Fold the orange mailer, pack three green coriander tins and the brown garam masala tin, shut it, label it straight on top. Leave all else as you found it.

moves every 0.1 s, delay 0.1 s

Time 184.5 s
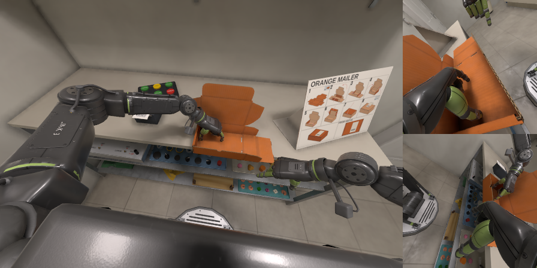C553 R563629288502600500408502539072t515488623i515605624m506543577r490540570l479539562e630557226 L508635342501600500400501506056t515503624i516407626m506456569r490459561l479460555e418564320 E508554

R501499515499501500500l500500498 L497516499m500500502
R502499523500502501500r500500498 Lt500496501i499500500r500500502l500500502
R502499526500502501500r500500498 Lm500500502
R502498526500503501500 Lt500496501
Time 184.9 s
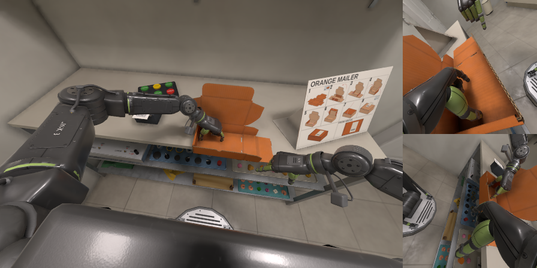C553 R564628295502600500409502541072t515488623i515606624m506544574r490540568l479539560e629560230 L508635342502600501400502506057t515504624i515408625m506456570r490459563l478460556e418564320 E508554

R502498526500504501500 Lm500500502r500500501l501501501
R501499525500507501500 Li499498500
R498499525500513500500e498505514 Lr500500501
R494499525500515500500 Ll500500501
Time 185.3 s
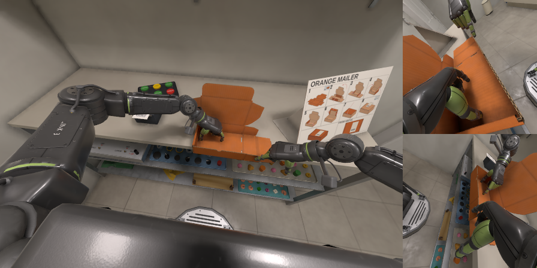C553 R564628305500600499413500549072t515488623i515605624m506544574r490540567l479539560e629565236 L508635342502600501400502506057t515504624i515408626m506456572r490459564l479461558e418564320 E508554

R489499523501513500500 L496516499r500500501
R485500520501509500500
R481499518500505500500 Lm500500501
R479499515i499502499
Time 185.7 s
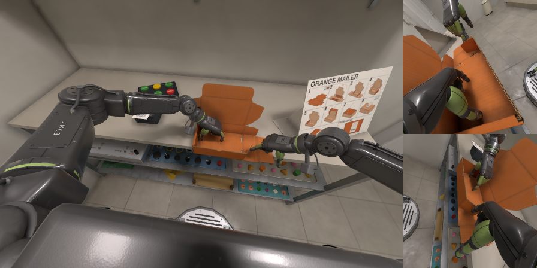C553 R559628314500600500422500563071t515488623i515604624m506544574r490540567l479539560e627568243 L508635342502600501400501506056t515504624i515408626m506456572r490459565l478461559e418564320 E508554

R477499511
R476499506i500503499
R475499500
R476500496500499500500
